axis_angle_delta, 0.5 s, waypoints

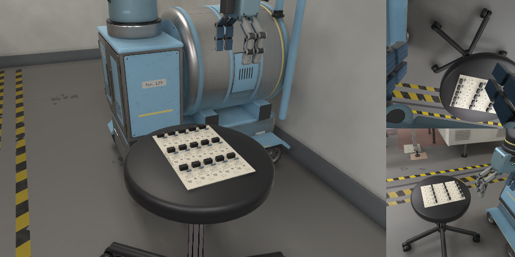R 128 513 643, 0 0 -100, 0 100 0, 120. Camera 550 1169 857, -37 -79 -48, -91 41 2

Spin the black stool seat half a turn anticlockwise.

position: 2.5 1.3 -0.1
